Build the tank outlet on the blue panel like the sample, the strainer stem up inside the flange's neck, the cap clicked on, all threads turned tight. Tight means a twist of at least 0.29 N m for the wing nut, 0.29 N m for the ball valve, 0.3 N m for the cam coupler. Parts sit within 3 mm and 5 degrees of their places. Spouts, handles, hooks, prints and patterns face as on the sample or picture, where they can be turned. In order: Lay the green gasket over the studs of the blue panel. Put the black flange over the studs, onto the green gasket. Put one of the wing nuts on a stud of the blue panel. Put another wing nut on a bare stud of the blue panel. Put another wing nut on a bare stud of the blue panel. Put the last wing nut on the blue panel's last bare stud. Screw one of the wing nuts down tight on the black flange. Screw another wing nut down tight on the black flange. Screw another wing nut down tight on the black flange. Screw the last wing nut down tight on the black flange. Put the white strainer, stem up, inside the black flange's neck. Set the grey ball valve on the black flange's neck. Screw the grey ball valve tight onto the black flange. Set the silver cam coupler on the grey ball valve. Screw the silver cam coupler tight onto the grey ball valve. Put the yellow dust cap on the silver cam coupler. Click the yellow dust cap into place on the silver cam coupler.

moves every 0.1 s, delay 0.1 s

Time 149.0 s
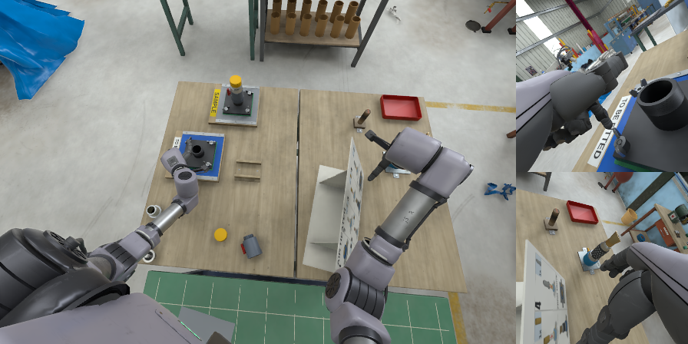C569 R590652314496599488580511559096t515488623i526605624m505606625r484606622l460602603e547632234 L416714352476591535552542426000t583419567i521450624m505463570r489466565l474467560e409649249

L507498545500495501500
L507500543500495500500
L505500532499497499500
L503500521499498499500
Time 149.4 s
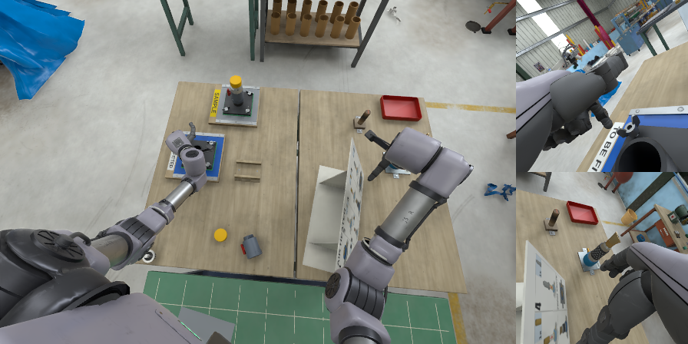C569 R590652314496599488580511559096t515488623i526605624m505606625r484606622l460602603e546632234 L419713370473590534557543430000t583419567i521450624m505463570r489466565l474467560e419649266

L500500509
hold
L500500500
hold
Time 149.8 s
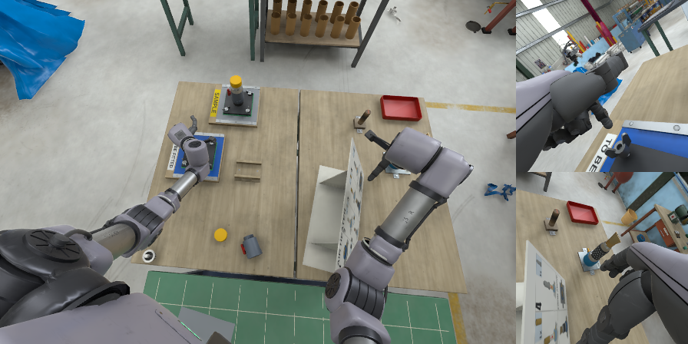C569 R590652314496599488580511559096t515488623i526605624m505606625r484606622l460602603e547632234 L420712376473591532558542430000t583419567i521450624m505463570r489466565l474467560e423648272

L500502500
L499510501
L499518501500500501500
L502519501
L506515501
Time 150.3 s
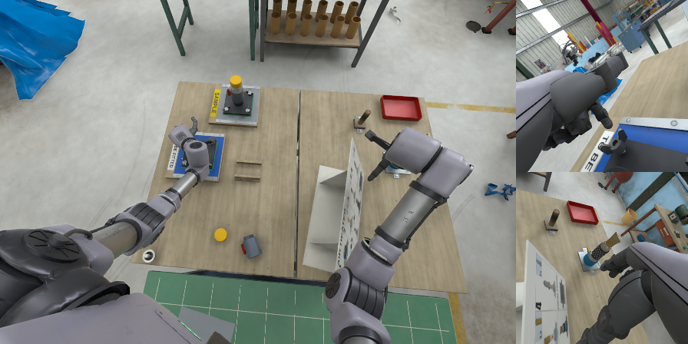C569 R590652314496599488580511559096t515488623i526605624m505606625r484606622l460602603e547632234 L419716376473591532558542430000t583419567i521450624m505463570r489466565l474467560e425648274

L509509501
L510503501
L509500500
L507500498
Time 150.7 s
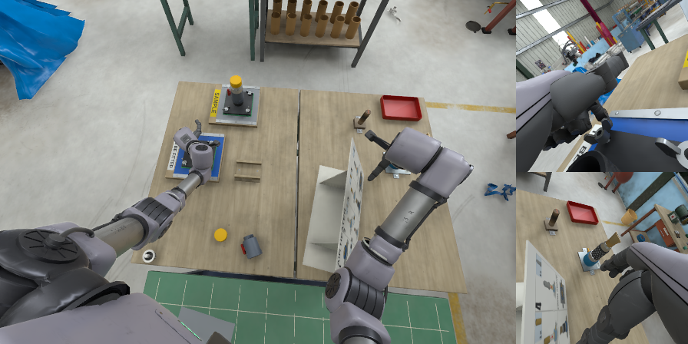C569 R590652314496599488580511559096t515488623i526605624m505606625r484606622l460602603e547632234 L423720377473591532558543430000t583419567i521450624m505463570r489466565l474467560e429647276

L507500496t500499500
L508500494t499499500
L508500488
L505500482
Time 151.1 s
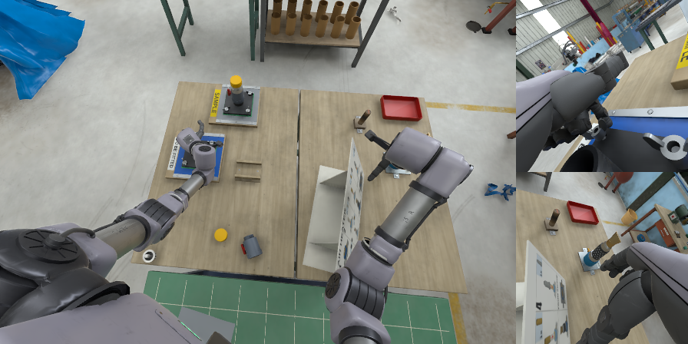C569 R590652314496599488580511559096t515488623i526605624m505606625r484606622l460602603e547632234 L425720375473590532558543431000t583418567i521448625m505463570r489466565l474467560e431648275

L496501480t499500500
L488501483t499500500
L479501491t498500500
L476500501
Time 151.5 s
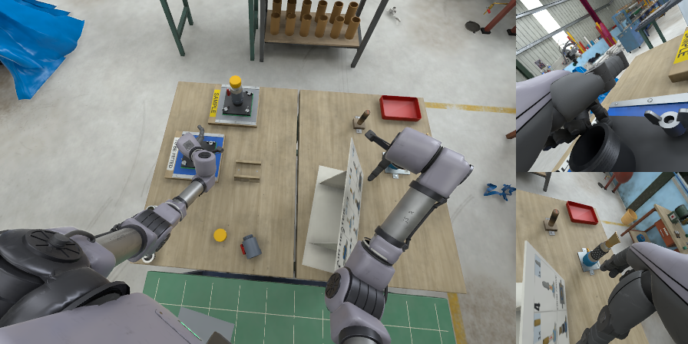C569 R590652314496599488580511559096t515488623i526605624m505606625r484606622l460602603e546632234 L425720369473591533558542430000t581418567i521450624m505463570r489466565l474467560e427650268

L481500512
L489500519t502500500
L501499522t503501500
L512499519
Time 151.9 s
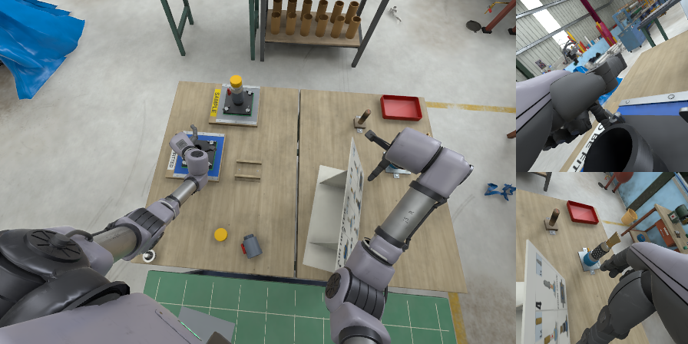C569 R590652314496599488580511559096t515488623i526605624m505606625r484606622l460602603e547632234 L418721371473591532558543430000t580418567i520452623m505463570r489466565l474467560e424648271

L519499508t501500500
L521500498
L516500488
L510500482
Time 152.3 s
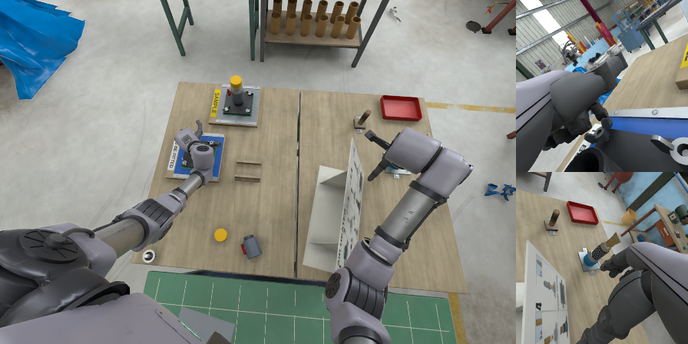C569 R590652314496599488580511559096t515488623i526605624m505606625r484606622l460602603e547632234 L424720375473591532558543430000t582418567i521449624m505463570r489466565l474467560e430648275

L499501479
L489501482
L479501490
L476501500
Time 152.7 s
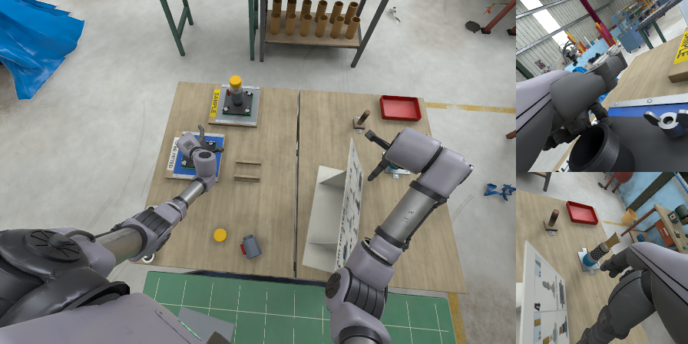C569 R590652314496599488580511559096t515488623i526605624m505606625r484606622l460602603e546632234 L426720369473591533558542430000t583418567i521449624m505463570r489466565l474467560e427650268

L480501510
L488500518
L500499521
L510499519
